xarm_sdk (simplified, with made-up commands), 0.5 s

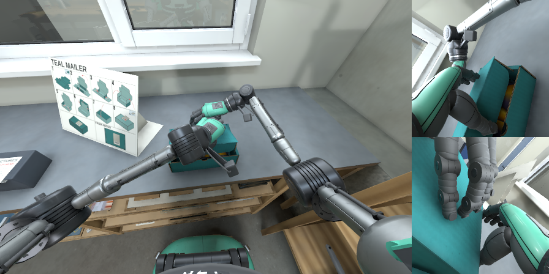R 569 -24 826, 1 35 -94, -6 94 35, 80, tips 15 -1 124, 21 94 125, 4 94 125, -12 95 122, -28 94 107. L 450 -49 878, 32 3 -95, -75 62 -23, 96, tips 16 10 123, 21 -105 124, 4 -106 125, -13 -107 122, -28 -105 102. Base. Head -4 40. Camera 154 -5 1256, 64 -5 -76, -6 -100 1
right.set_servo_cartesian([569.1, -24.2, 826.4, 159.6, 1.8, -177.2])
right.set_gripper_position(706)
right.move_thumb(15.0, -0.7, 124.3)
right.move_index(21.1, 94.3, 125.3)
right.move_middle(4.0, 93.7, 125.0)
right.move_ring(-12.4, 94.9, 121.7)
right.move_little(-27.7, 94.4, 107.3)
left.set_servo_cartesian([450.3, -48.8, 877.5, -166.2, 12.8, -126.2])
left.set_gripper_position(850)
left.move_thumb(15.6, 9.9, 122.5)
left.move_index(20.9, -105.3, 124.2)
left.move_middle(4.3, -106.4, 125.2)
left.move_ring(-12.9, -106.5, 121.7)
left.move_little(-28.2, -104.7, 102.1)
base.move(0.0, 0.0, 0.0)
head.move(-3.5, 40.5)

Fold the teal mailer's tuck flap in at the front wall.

right.set_servo_cartesian([568.9, -24.3, 826.3, 159.6, 1.9, -177.3])
right.set_gripper_position(708)
right.move_thumb(16.0, -0.5, 124.4)
right.move_index(20.9, 94.4, 125.7)
right.move_middle(4.1, 93.9, 125.0)
right.move_ring(-12.3, 95.1, 121.7)
right.move_little(-28.0, 94.9, 107.0)
left.set_servo_cartesian([448.8, -51.2, 874.3, -166.8, 13.0, -126.6])
left.move_thumb(11.6, 7.7, 122.4)
left.move_index(23.1, -110.6, 121.8)
left.move_middle(4.3, -106.3, 125.2)
left.move_ring(-12.8, -106.5, 121.7)
left.move_little(-27.6, -104.2, 102.6)
base.move(0.1, 0.0, 0.0)
